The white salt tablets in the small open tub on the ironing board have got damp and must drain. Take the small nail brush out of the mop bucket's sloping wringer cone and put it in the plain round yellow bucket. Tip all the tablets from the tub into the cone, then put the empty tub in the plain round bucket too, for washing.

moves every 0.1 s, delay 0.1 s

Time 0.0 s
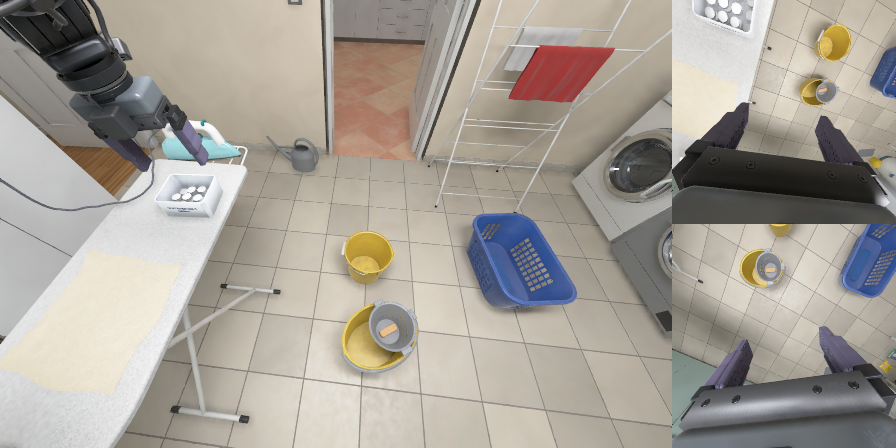C554 R622574270494599511584499554094e612508187 L427572335508599509599492506094e398510257 E507554

hold
B504501500
B515503500
B529507500
B541510500
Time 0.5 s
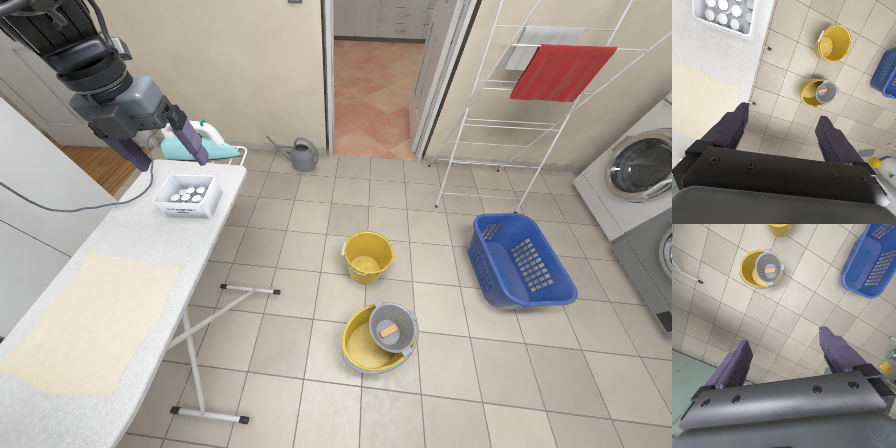C554 R622574269494599510584499554094e612507186 L427573335508599509599492506094e398510256 E507554

B551512500
B556513500
B557513500
B554512500
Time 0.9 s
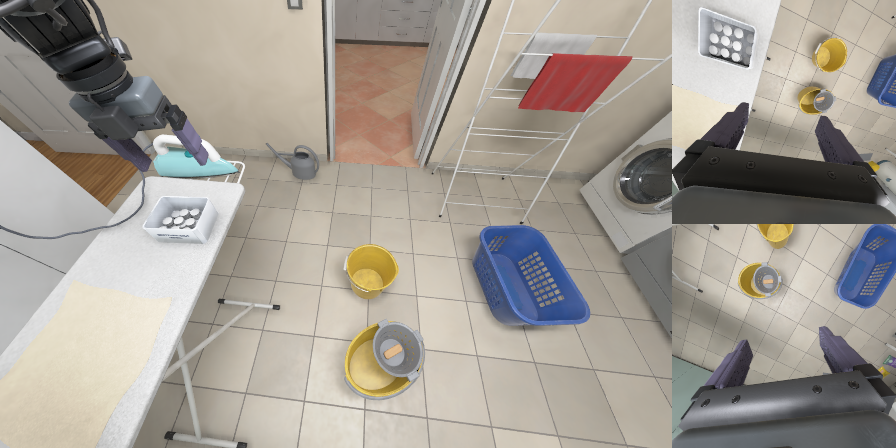C554 R622574270494599511584499554094e612508183 L427572335508599509599492506094e399510254 E507554

B547511500
B536509500
B524505500
B510502500
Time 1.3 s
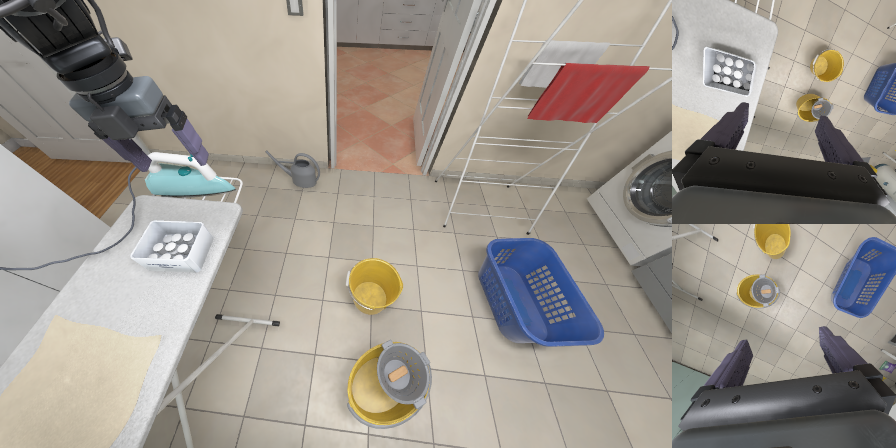C554 R622574270494599511584499554094e612508185 L427572335508599509599492506094e399510255 E507554

hold
hold
hold
hold
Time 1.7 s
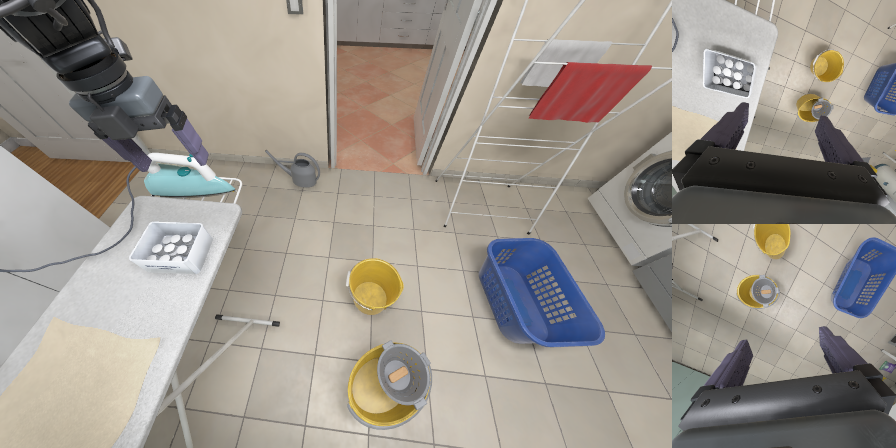C554 R622574269494599511584499554094e612507187 L427573335508599509599492506094e398510257 E507554

hold
hold
R502512497501502500466 L498504501501496501460
R504525495501504501500 L495509503502491501460
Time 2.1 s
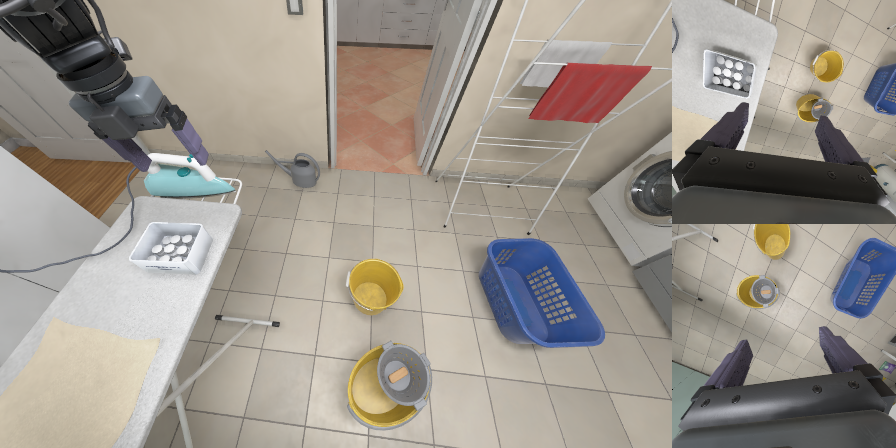C554 R622575269494599511585499553094e612508187 L427573335507599509599492507094e398510257 E507554

R505537491502505501500 L492514504503488502460
R506545489503506501500 L491516506503485502500
R505549488503507501500 L490517506503483503460
R505549488503507501500 L489517506504483503466
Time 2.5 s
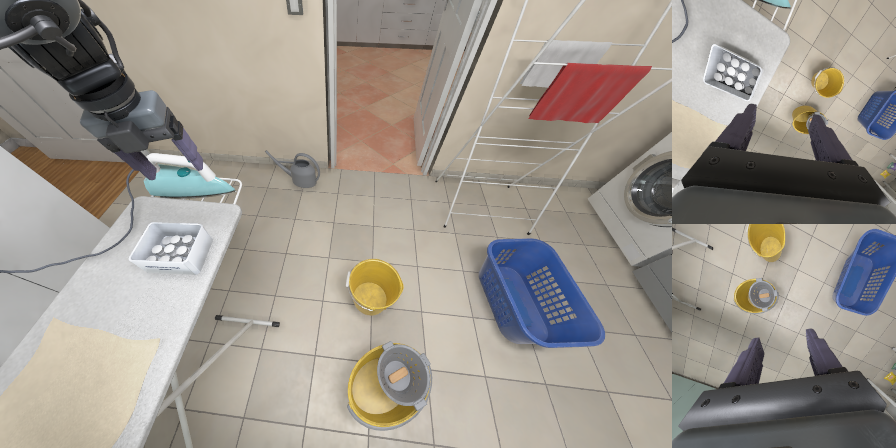C554 R625592265493599515589499546060e621518181 L424579337502599514596494527067e394513258 E507554

R504550488503507501500 L489518506504483503500
R503550487503507501500 L489518506504483503500
R502549486503507501500 L490517506503483503500
R502549485503507501500 L489517506503482503500
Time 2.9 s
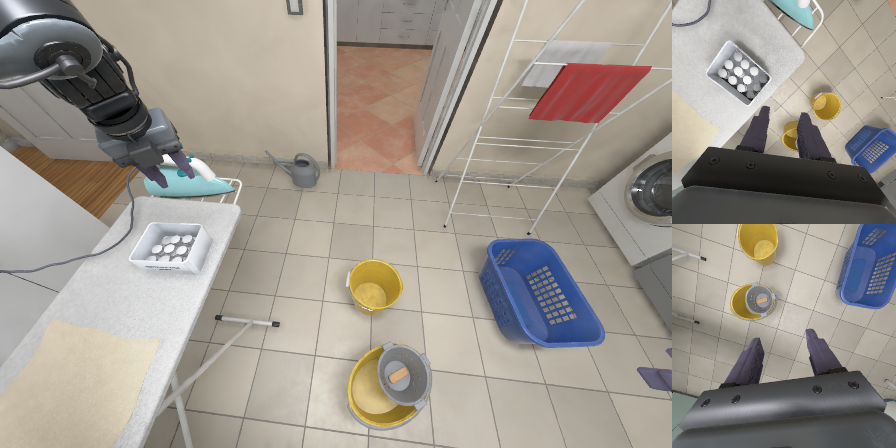C554 R626615260493598520593499536060e628532173 L419587340493598519586496551040e391516259 E507554

R502549485503507501500 L489518505503482504500
R501549484503507501500 L489518505503483504500e504504507
R499549483503507501500 L489517505503483504500e506503508
R499549483503507501500 L489517505502483504500
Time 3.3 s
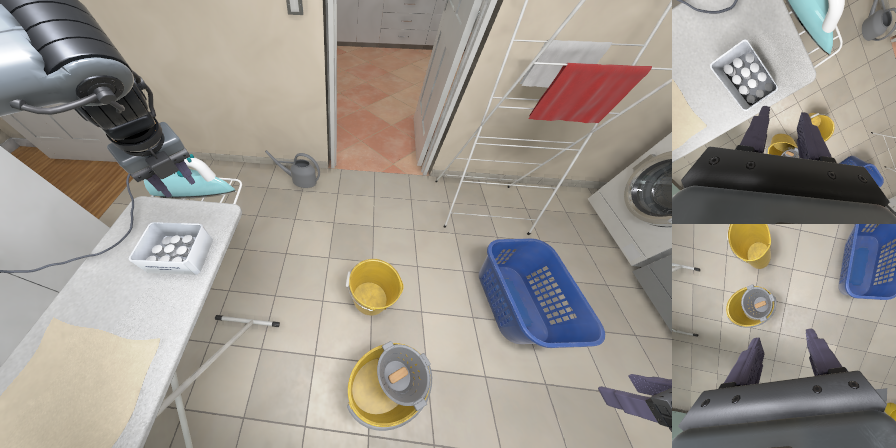C554 R627636253494597525597499526060e629538168 L414595342482596520570498572040e392519263 E507554

R498549483503507500500 L489518504502483504500
R497548483503507500500 L489518504502483504500
R496548482503507501500 L489517504501483504500
R496547481503507501500 L489517504501483504500
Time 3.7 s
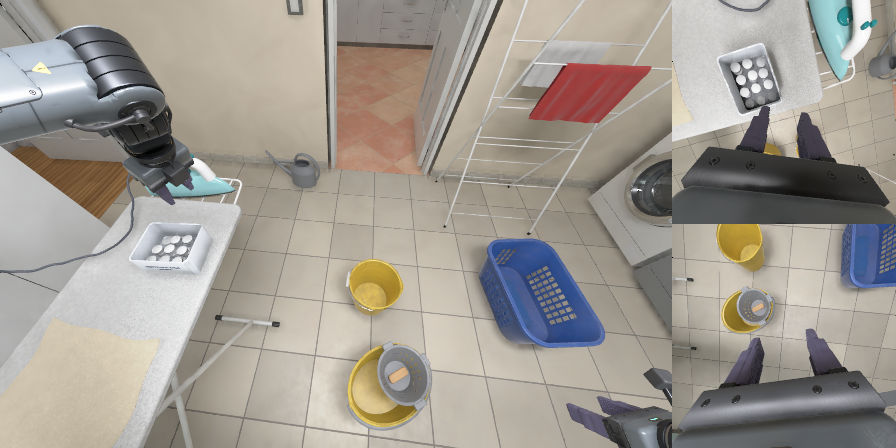C554 R626658246496595530599499515060e631542168 L409603344472594517548499588040e395522268 E507554

R495547481503507500500 L489518504501483505500
R493547481503507500500 L489518504501483505500
R493544482503506500500 L489518504501483504500
R494538483503505500500 L488520504501484504500
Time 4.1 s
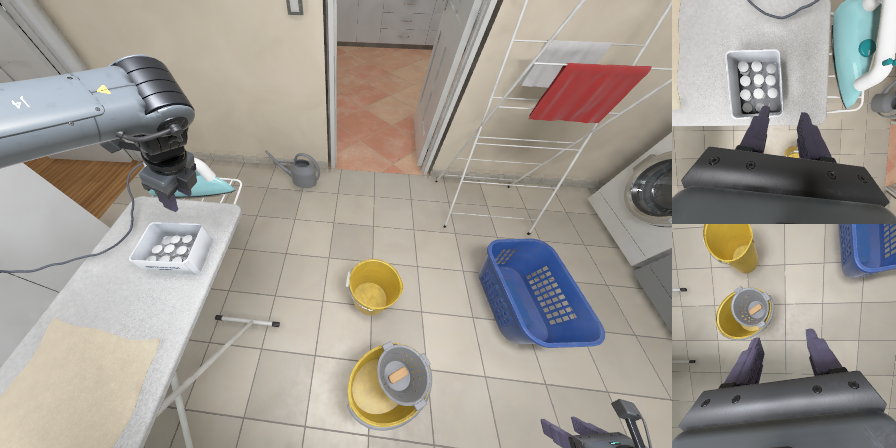C554 R623682236499594535600500504060e636552173 L403611346461592508520500598040e402528276 E507554

R496528487502504500500 L485527503501486504500e510516514
R497518492501503500500 L483533502500489503500e505518512
R499509497 L486528501
L491519501
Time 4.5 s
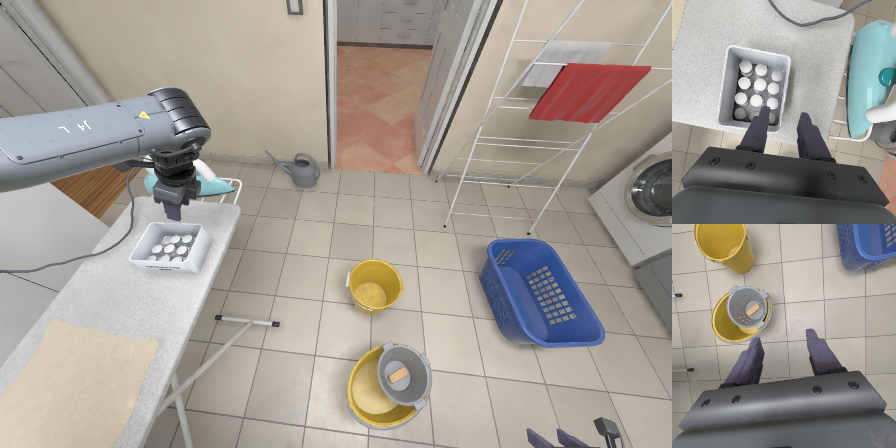C554 R621691232500593537600500499060e638558176 L397623347456590502505500600040e405534281 E507554

L495509500501500500500
L499503500
L500500500500500500500
hold
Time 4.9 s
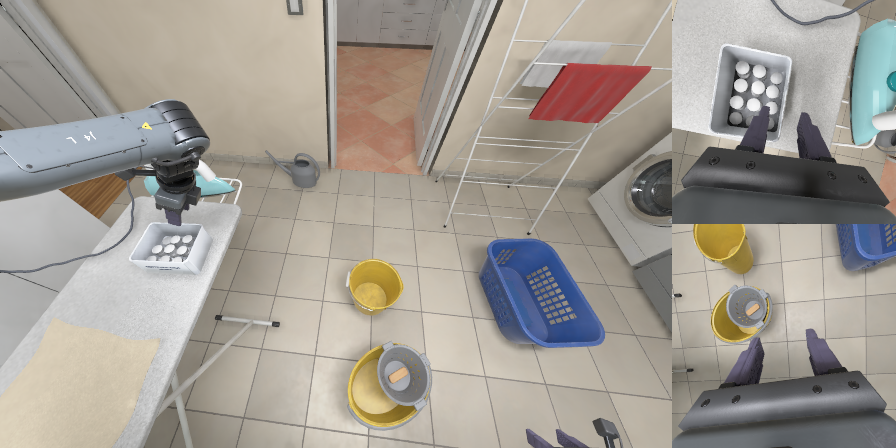C554 R621691232501593537600500499060e638558176 L396626347456590502504500600040e403537282 E507554

L499501500
L496508501
L492517501
L489523500
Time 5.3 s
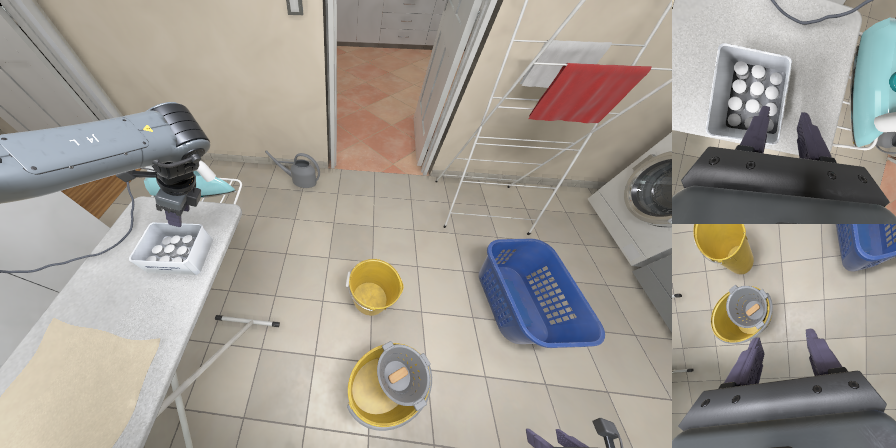C554 R621691233501593537600500499060e638558176 L394629347456590502504500600040e403538282 E507554

L488525501
L487526501e492519504
L488525501500500500460e492519503
L491519501e495514502
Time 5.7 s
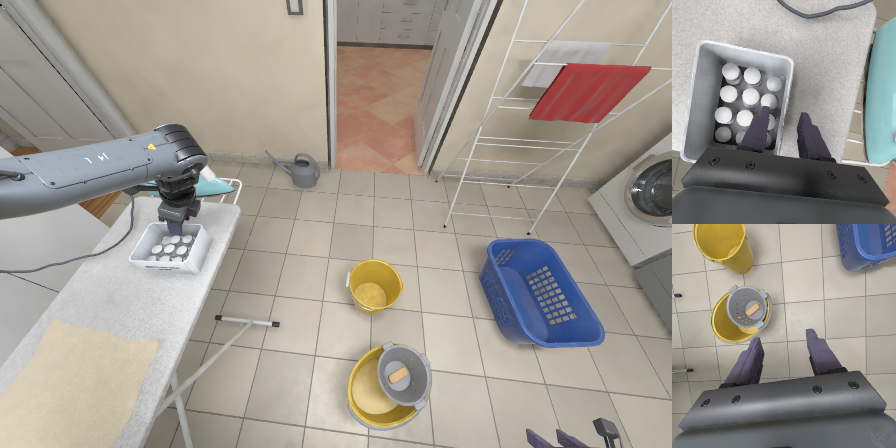C554 R622691233501593537600500499060e638558176 L389640347456590502504500600040e400544284 E507554

L494512501
R500500500 L497507500
hold
L500500500
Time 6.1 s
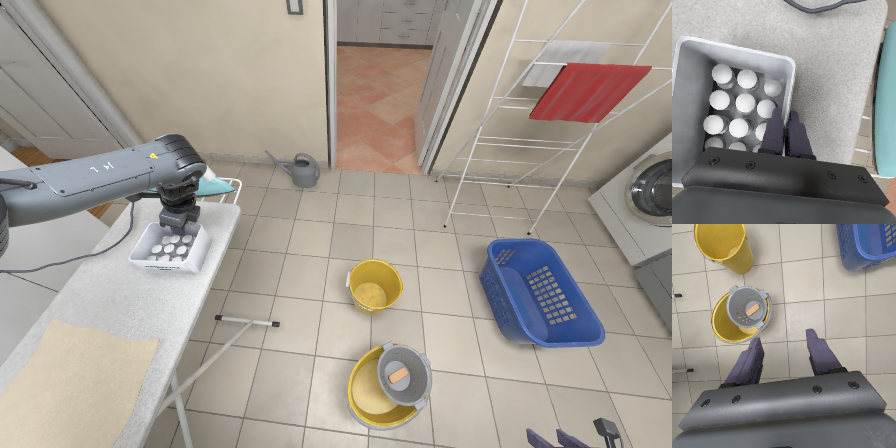C554 R621690233501593537600500499060e638558176 L387645348456590502504500600008e399549284 E507554

hold
hold
L500492500
L500483500
L500470501
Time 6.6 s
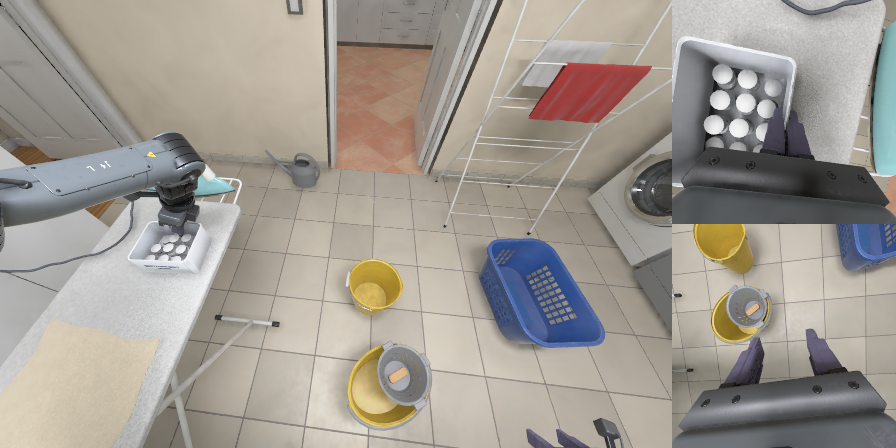C554 R622690232501593537600500499060e638558176 L387641348456590502504499600007e398547283 E507554

L500459500
L501450499
L504448496499502500500e502472488
L510453487499507501500e496469482
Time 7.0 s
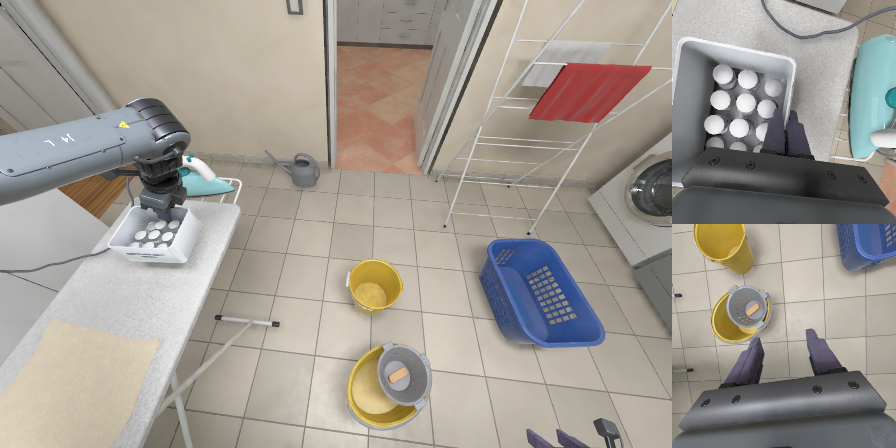C554 R622690232500593537600500499060e638558176 L387624347457590502505500600007e397540280 E507554

L517459477499511501500e489468476
L523468469499514500500e485470471
L526475465499516500500e485474470
L528478463499518500500e486477469
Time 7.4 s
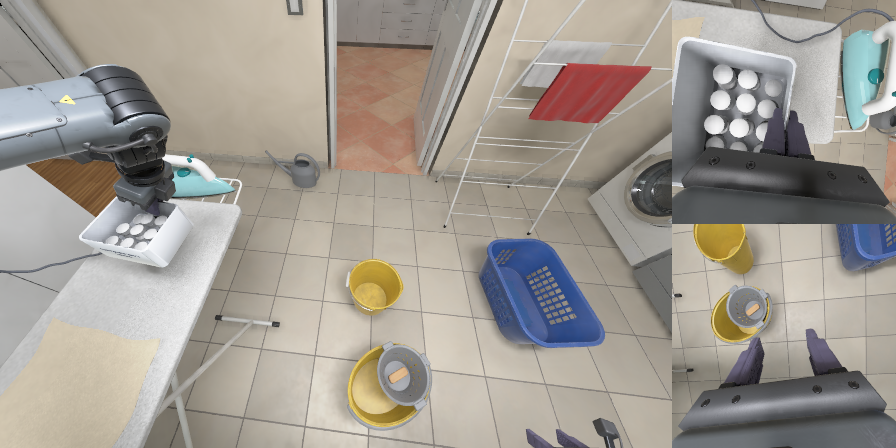C554 R621691232500593537600500499060e638558176 L397607335457590512526500597007e391524267 E507554

L529478463499518500500e489479470
L527480465499516500500e491482473
L524482468499515500500e493485477
L518487476499511500500e496489483
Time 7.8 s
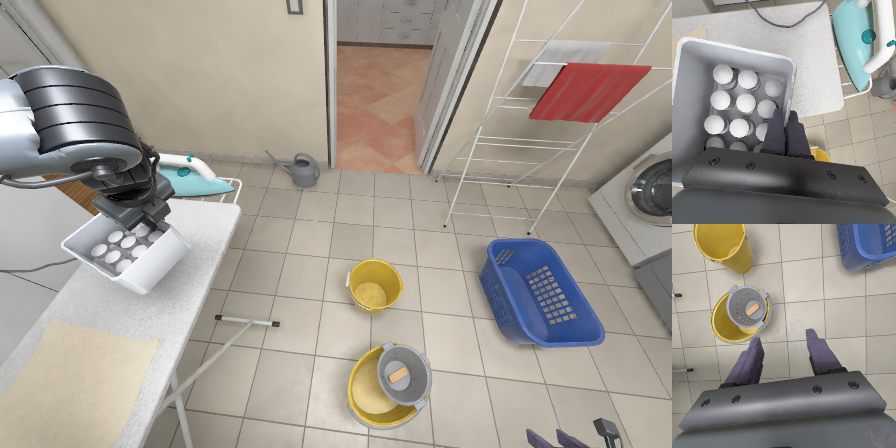C554 R622690232500593537600500499060e638558176 L407599321461590521547499588007e387517257 E507554

L512492485499507500500e499493490
L506496493
L502498498499501500500
hold
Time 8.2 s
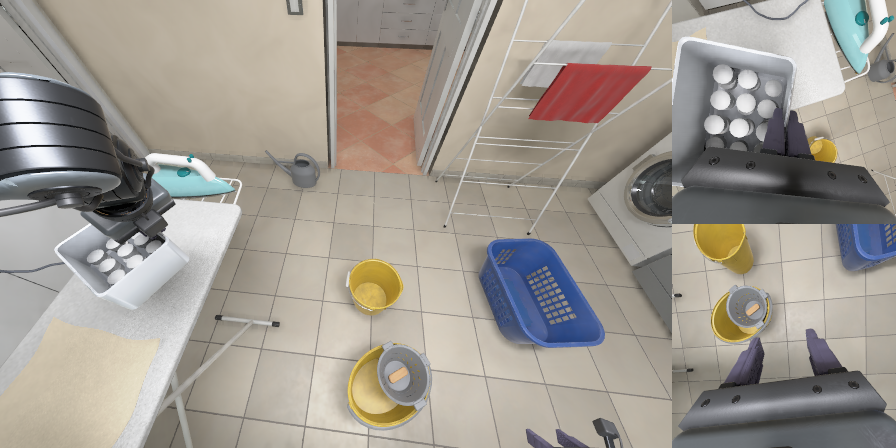C554 R622691232501593537600500499060e638558176 L412596315464590525555500583007e385514251 E507554

hold
L500499500499500501500 E496508
E487527
E477549
E473557
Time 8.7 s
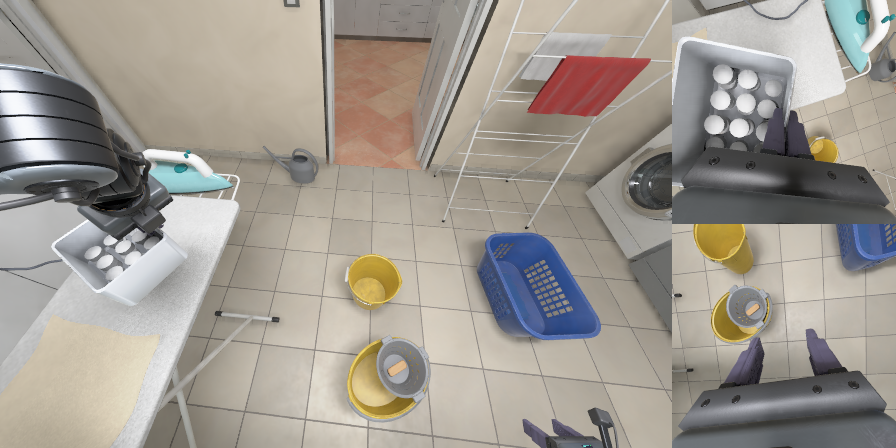C556 R622690235500593537600500501060e639557179 L410595314463590523554500584007e385514250 E506557

E479545
hold
hold
hold
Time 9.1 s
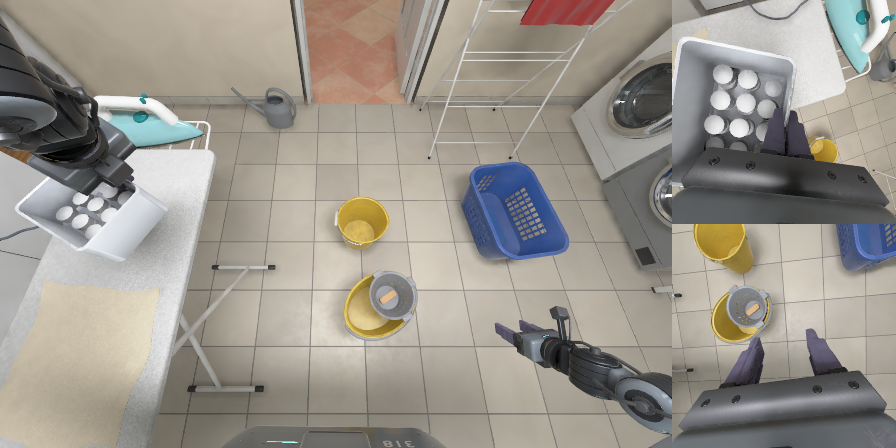C568 R621687250496593537599500511060e643554197 L403592309461590520545500589007e384511242 E500568

hold
hold
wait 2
B504502495
B514505486
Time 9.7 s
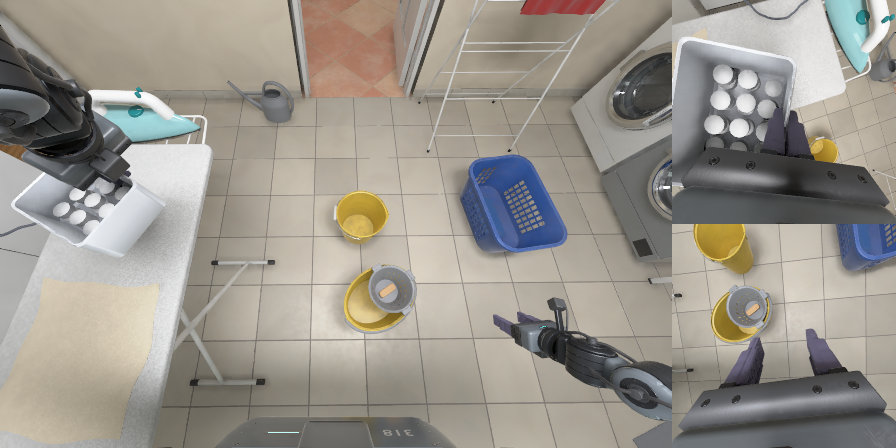C569 R621687251496593537599500511060e644554198 L403592308461590519545500589007e384510241 E500569

B528509475
B540513465
B548516456
B554518450
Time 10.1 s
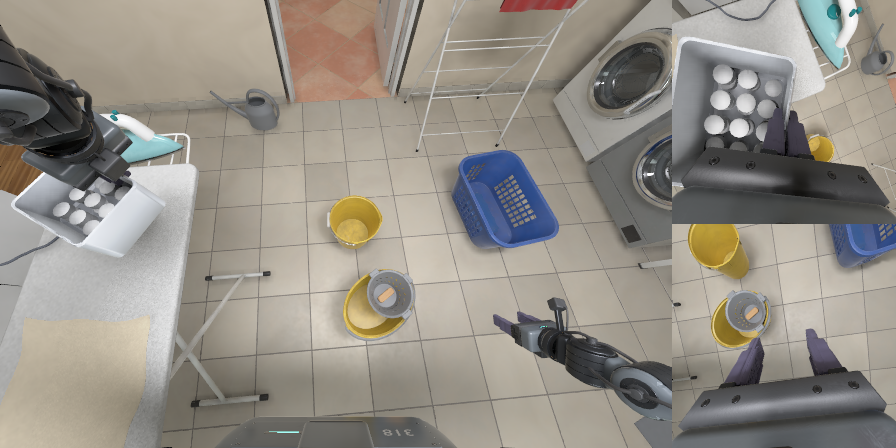C569 R621687251496593537599500511060e644554197 L403592308461590519545500589007e385510237 E500569

B558519447
B559519447
B556518449
B550516453
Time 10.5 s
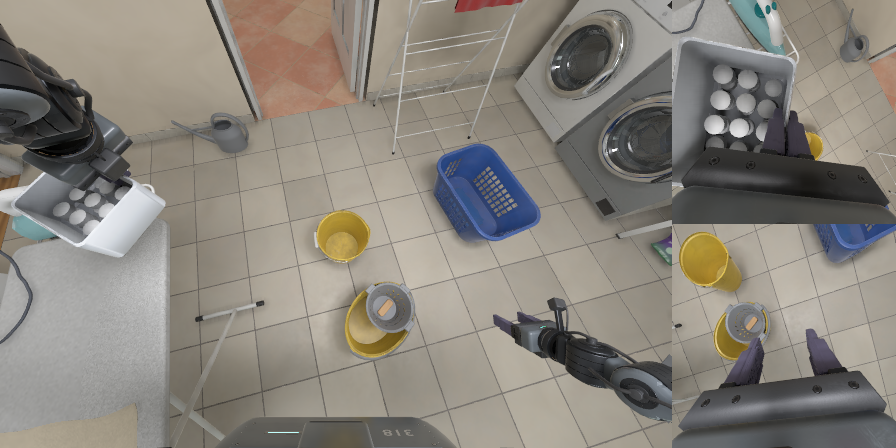C569 R621687251496593537599500511060e645554197 L403592308461590519545500589007e385510236 E500569

B542514460
B532511470
L500500499 B521507481
B509503491
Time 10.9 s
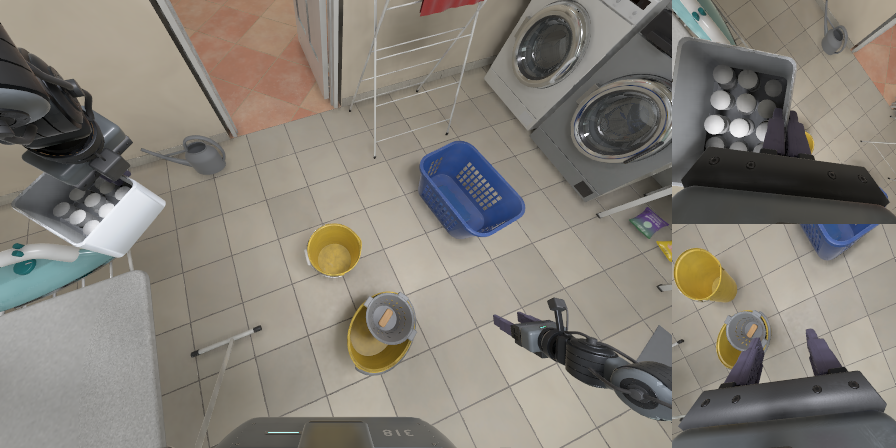C569 R621687252496593537599500511060e644554197 L403592308461590519545500589007e385510239 E500569

B505504493
R500500497 B511511486
B523520474
B533528464
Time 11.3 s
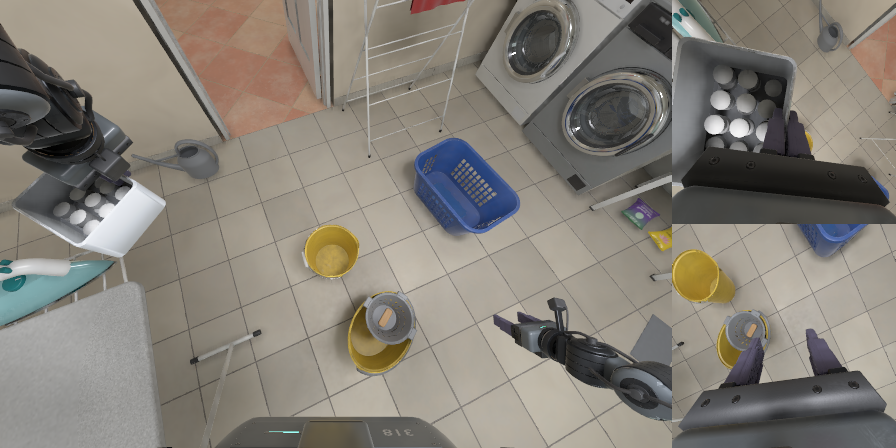C569 R621687250496593536599500511060e644554198 L403593308461590519545500589007e385510240 E500569

B540534456
B545538450
B548539446
B548539446
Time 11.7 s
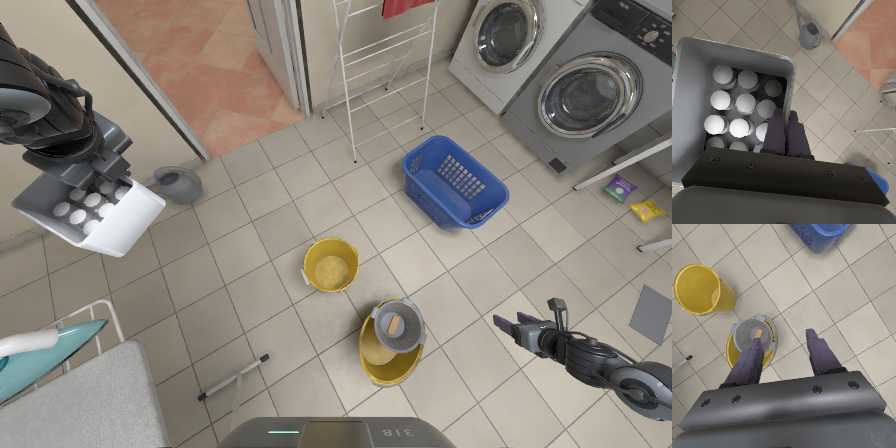C569 R621687251496593537599500511060e646554198 L403592308461590519545500589007e386510237 E500569

B545537449
B540533455
B533528462
B524521472
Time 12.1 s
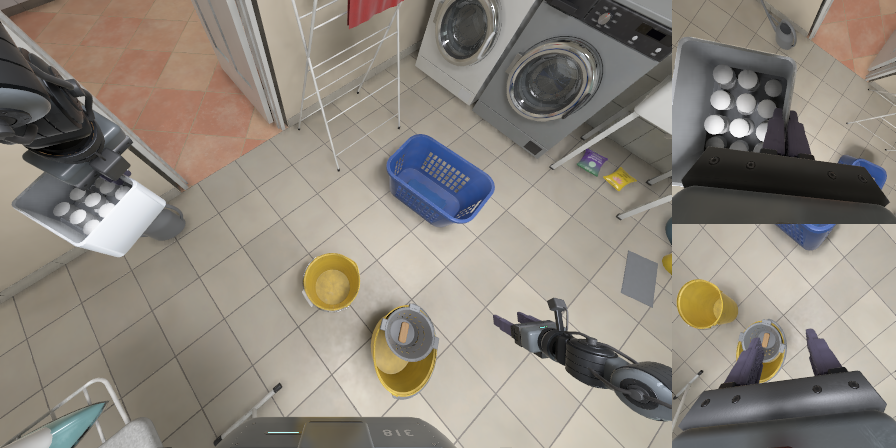C569 R620687251496593537599500511060e645554198 L403592308461590519545500589007e386510238 E500569

B515513483
B506505492
B504507492
B508517484
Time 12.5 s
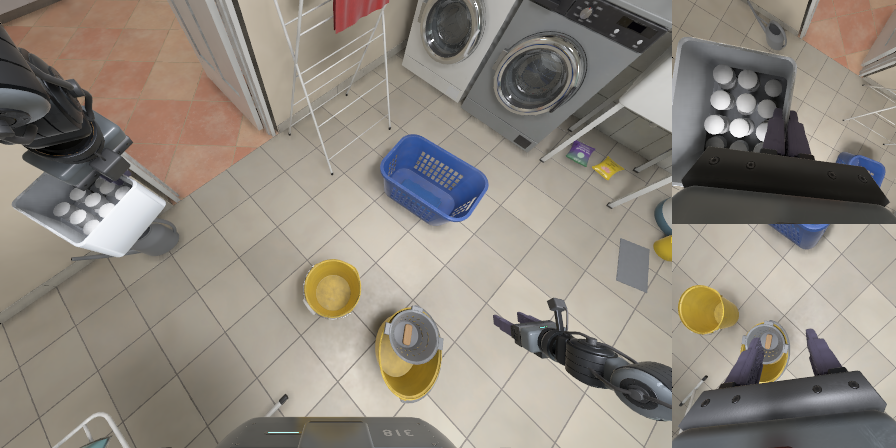C569 R621687251496593537599500511060e644554198 L403592308461590519545500589007e384511241 E500569

B515529472
B522540461
B526547453
B529552448
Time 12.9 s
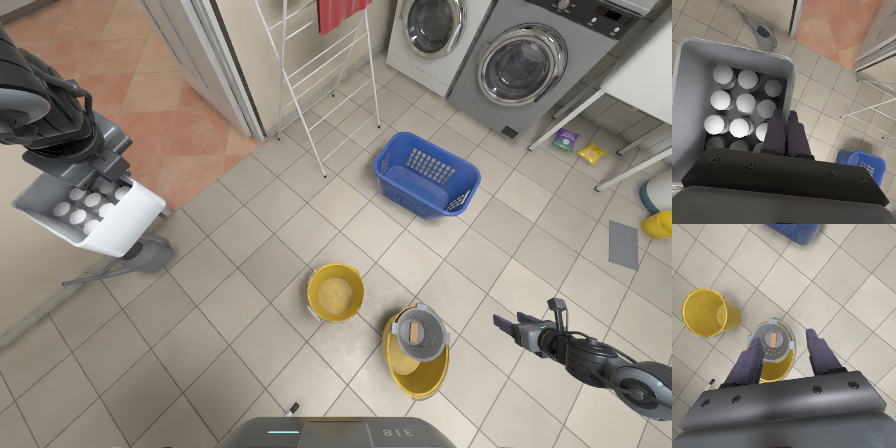C569 R621687251496593537599500511060e646554199 L403592308461590519545500589007e386510238 E500569

B531554446
B530553447
B528549450
B524543456
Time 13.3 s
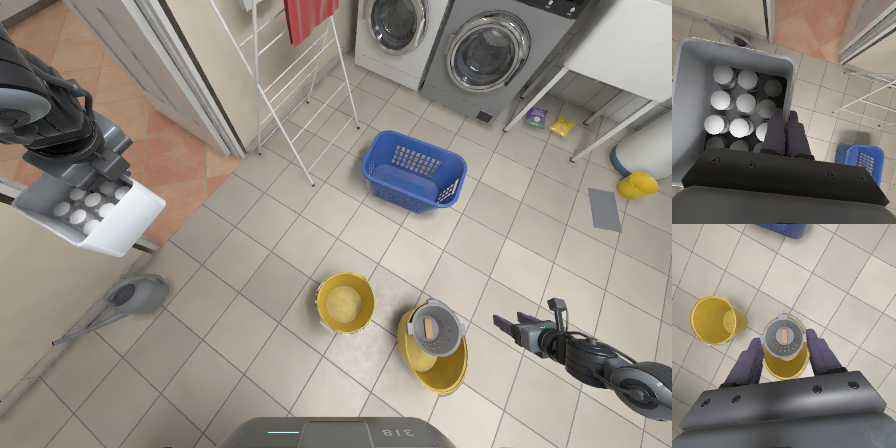C569 R620687251496593537599500511060e644554197 L403592308461590519545500589007e385510242 E500569

B520536464
B514526474
B507514486
R503499499500500500500
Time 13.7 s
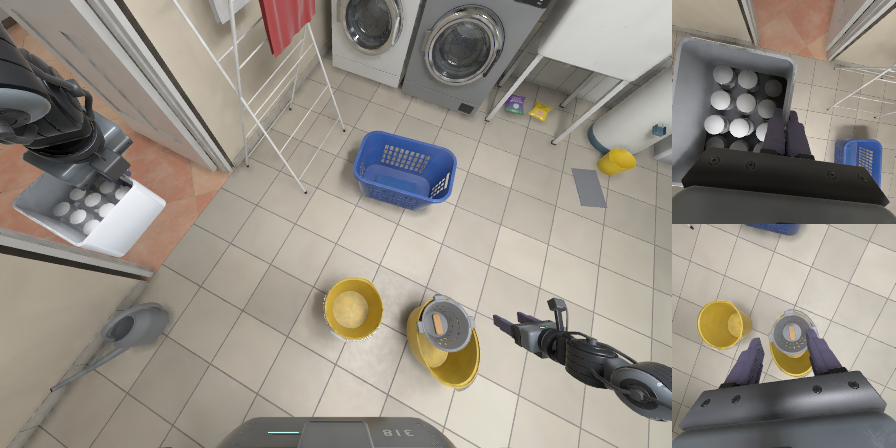C569 R620687251496593537599500511060e645554198 L402592309461590519545500589007e385511241 E500569

hold
hold
hold
hold
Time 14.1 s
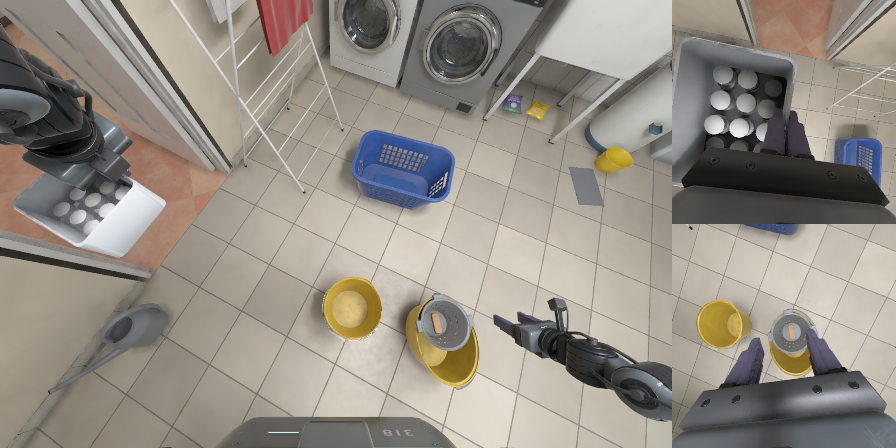C569 R621687251496593537599500511060e643554197 L403592308461590519545500589007e384510242 E500569

hold
hold
hold
R500503500 L500502500
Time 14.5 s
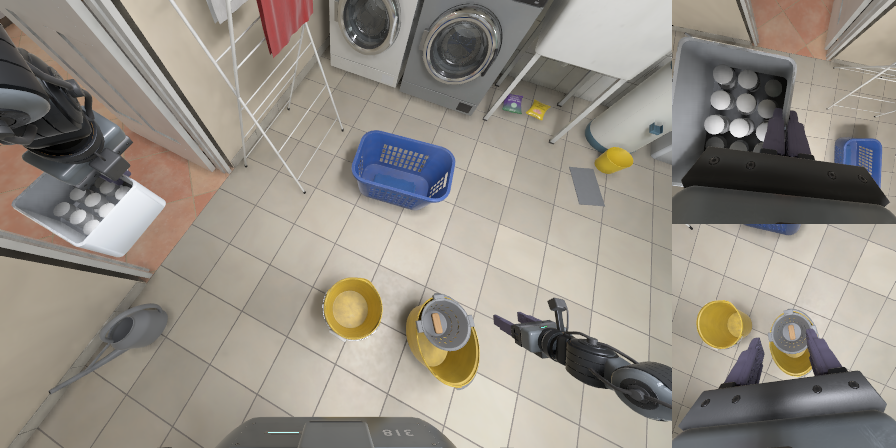C569 R621687251496593537599500511060e643554197 L403592308461590519545500589007e384510242 E500569

R500507500e500507500 L500505500e500506500
R500510500e500510499 L500509500e500511499
R499512500e500513499 L500512500e501513499
R500515500e500515499 L500514500e501515499
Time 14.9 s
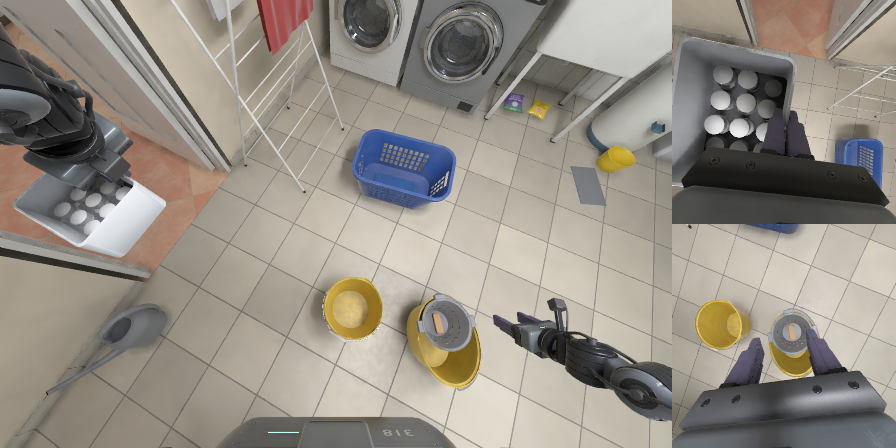C569 R621687251496593537599500511060e644554198 L403592308461590520545500589007e384510242 E500569

R500519501e500519500 L500517500e501518499
R500522500e500522500 L500520500e501520500
R499524500e501524501 L500523500e500521501
R500525500e501525503 L500525500e499522502
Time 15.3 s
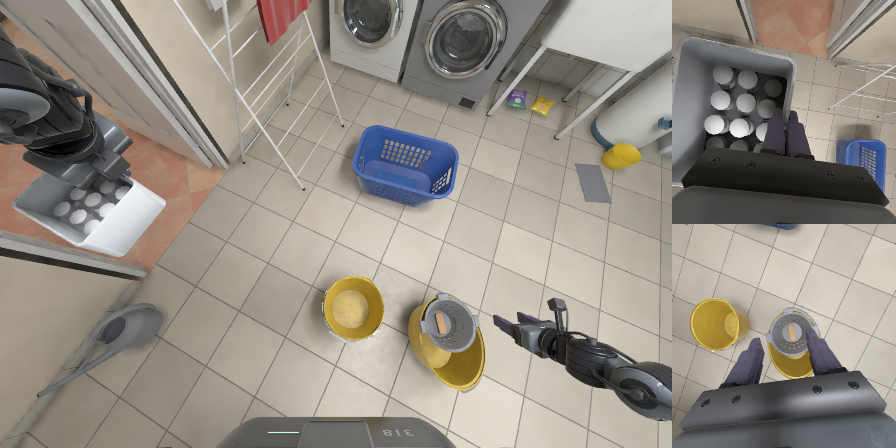C569 R621687251496593537599500511060e643553198 L403593308461590520545500589007e384509242 E500569

R500524500e501523502 L500523500e500521501
R500522500e500522501 L500521500e501520500
R500521500e500521500 L500520500e501520499
R500522500e500522500 L500521500e500521500
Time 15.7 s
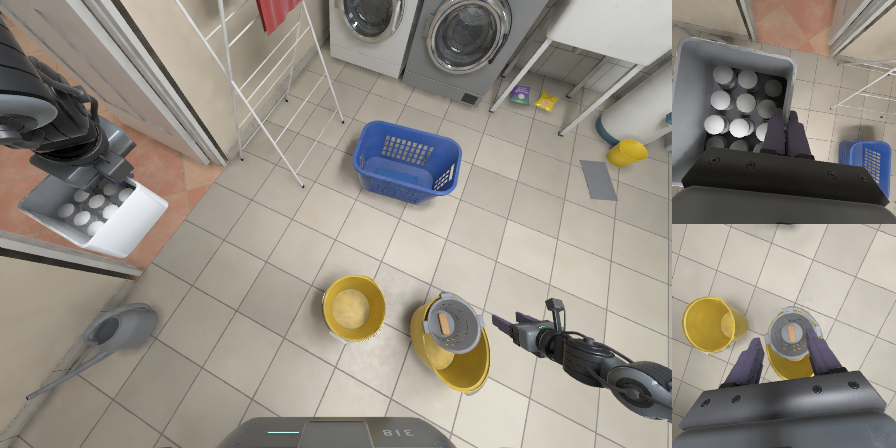C569 R621688251496593537599500511060e644554199 L403594308461590520545500589007e384510242 E500569

R500522500e500522500 L500521500e500520500
R500520500e500520499 L500519500e501519499
R500520500e500520499 L500518500e501520499
R499521500e500521500 L500520500e500521499
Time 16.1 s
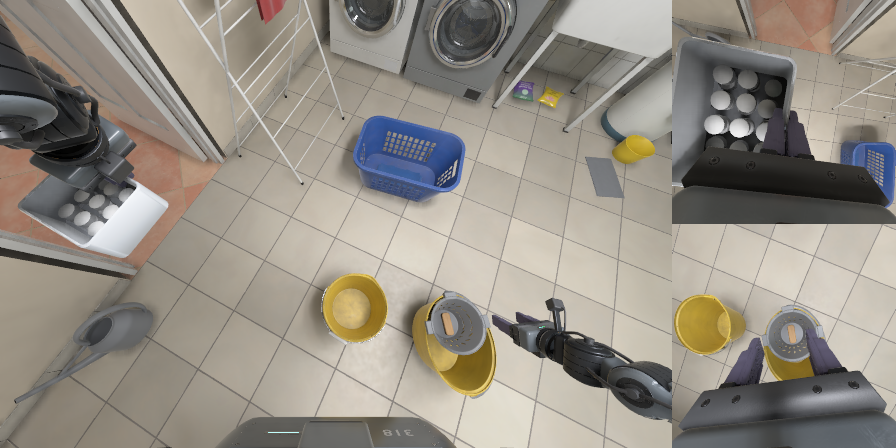C569 R621688251496593537599500511060e644554198 L403594308461590520545500589007e384510242 E500569

R499522500e500522500 L500521500e500521500
R500522500e500522500 L499522500e500521500
R500521501e500521500 L500520500e501520499
R500522501e500522500 L500520500e501520499
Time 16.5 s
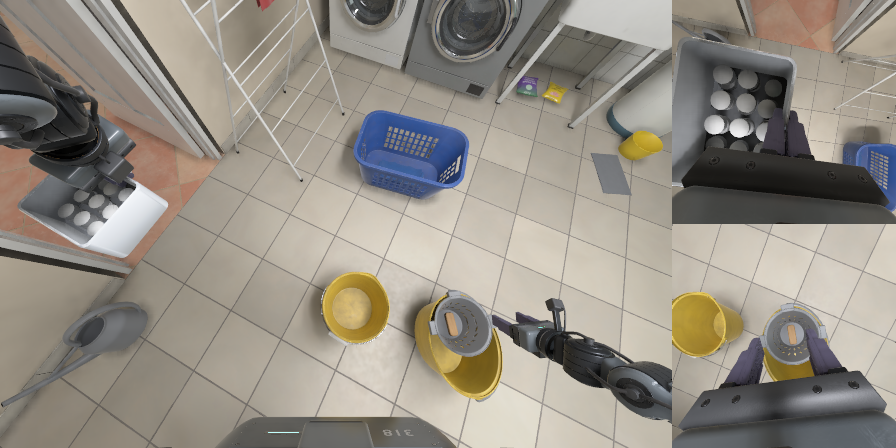C569 R621688251496593537599500511060e644554198 L403594308461590519545500589007e384510242 E500569

R500522500e500522500 L500521500e500521500
R500521500e500521499 L500520500e500521500
R500521500e500521500 L500520500e501520500
R500523500e500522501 L500521500e501520500
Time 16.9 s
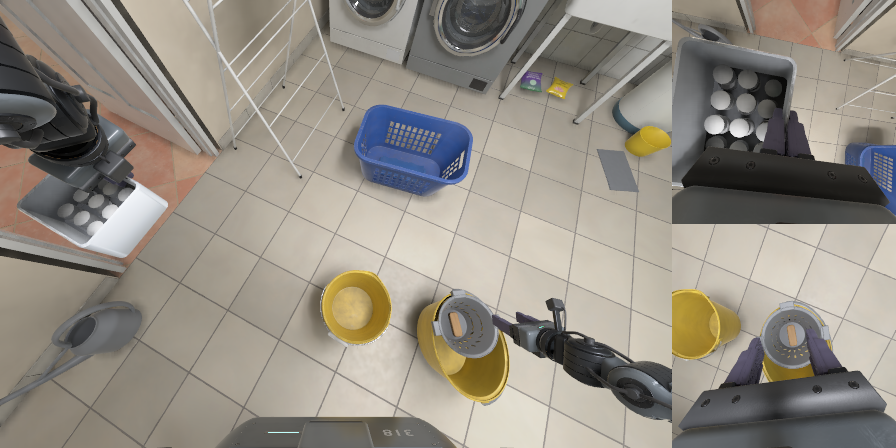C569 R621688251496593537599500511060e644554198 L403594308461590520545500589007e384510242 E500569

R500522500e500522500 L500520500e501520500
R499521500e500521499 L500520500e500520500
R499519500e500520499 L500519500e500519499
R500520500e500520500 L500520500e500520499
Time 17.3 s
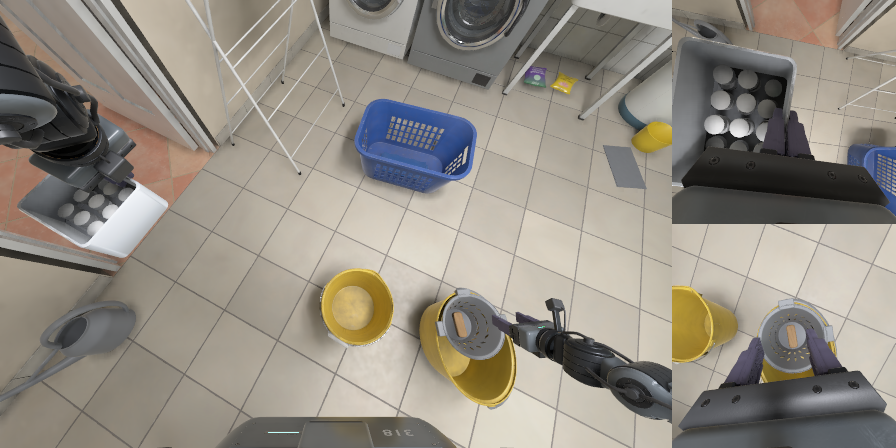C569 R621688251496593537599500511060e644555198 L403594308461590520545500589007e384511242 E500569

R500521501e500521500 L500520500e501520499
R500523501e500523500 L500522500e501521500
R500522500e500522500 L500520500e500521500
R500522500e500521500 L500520500e500521500
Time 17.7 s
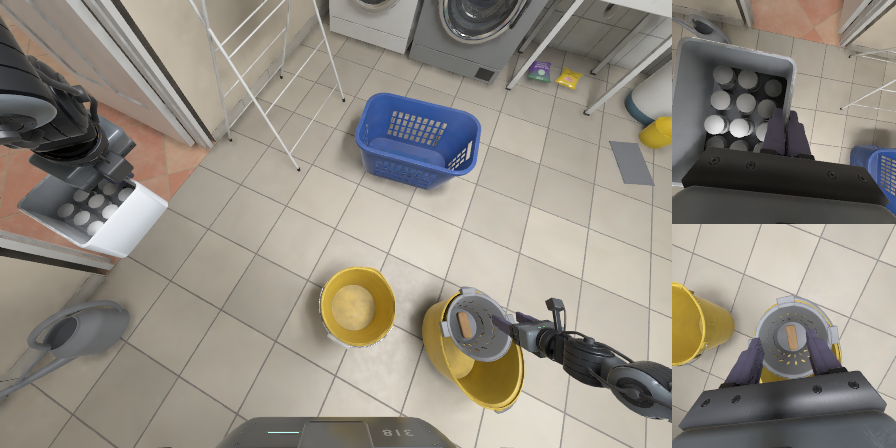C569 R621688251496593537599500511060e644554198 L403594308461590520545500589007e384510242 E500569

R499521500e500521500 L500521500e501520500
R499521500e500521500 L500521500e501520499
R500521500e500521500 L500520500e500520499
R500522501e500522500 L500521500e500521500
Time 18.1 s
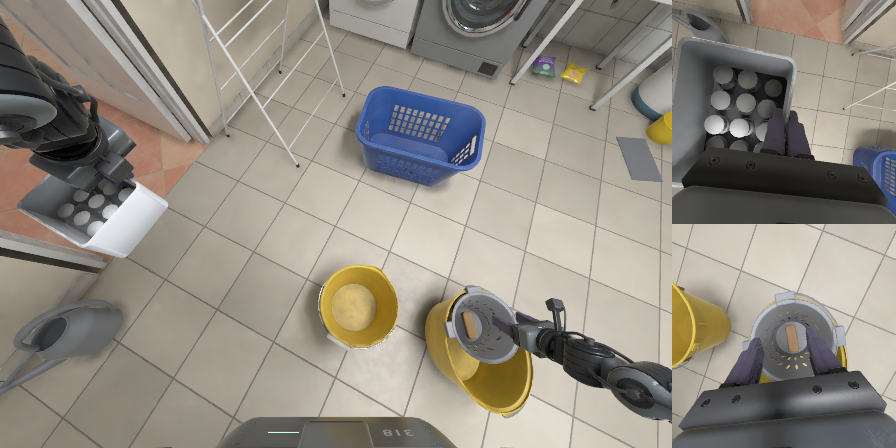C569 R621688251496593537599500511060e644554198 L403594308461590520545500589007e384510242 E500569

R500522501e500522500 L500520500e500521500
R500521500e500521499 L499519500e501520499
R500518500e499519498 L499517500e501519498
R500515500e499516497 L500515500e501518498
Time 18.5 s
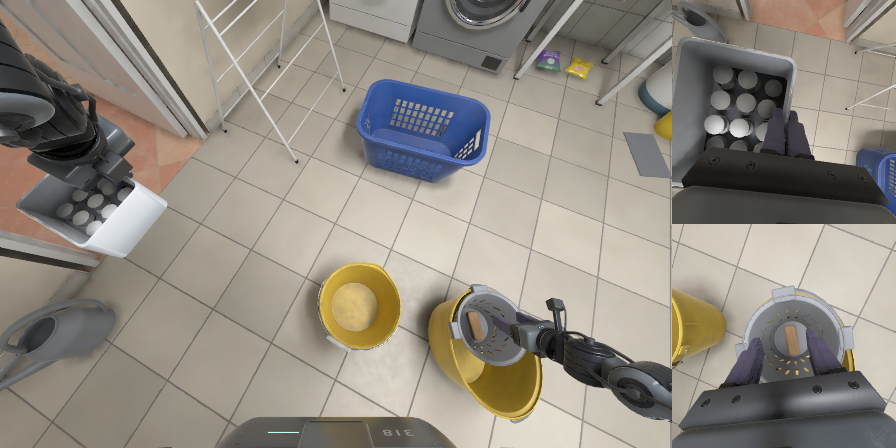C569 R621688251496593537599500511060e644554198 L403593308461590520545500589007e384510242 E500569

R500512500e499513498 L500512500e501514499
R499509501e500510500 L500508500e501509500
R499506501e500506501 L500505500e501504500
hold
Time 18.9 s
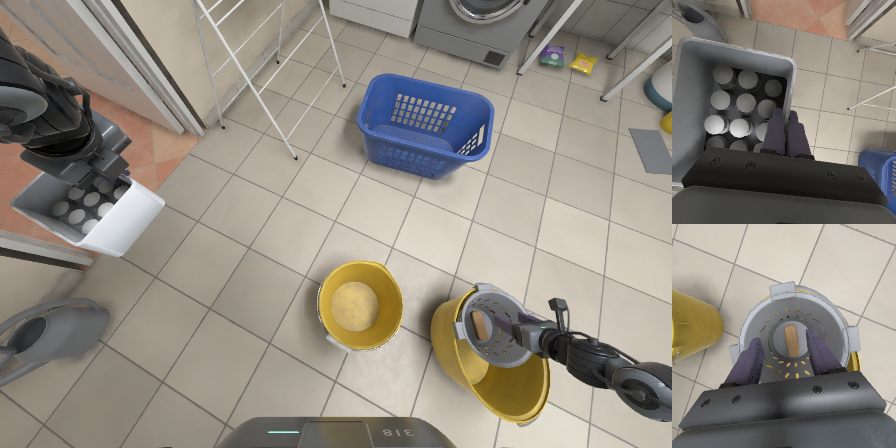C569 R621686251496593537599500511060e643553197 L403592308461590520545500589007e384510242 E500569

hold
R500501500
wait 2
R502512500
R504526500
